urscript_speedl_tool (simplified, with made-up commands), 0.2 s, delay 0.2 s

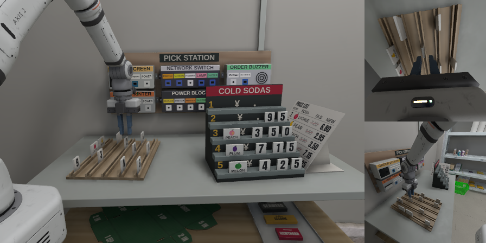R -216 253 879, 0 100 0, 99 0 -11, 19. Camera 337, 0 24 97, 100 1 0

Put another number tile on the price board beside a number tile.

speedl(in_tool([0.001, -0.005, 0.001, 0.00, -0.02, -0.02]), a=5)
rq_move(210)
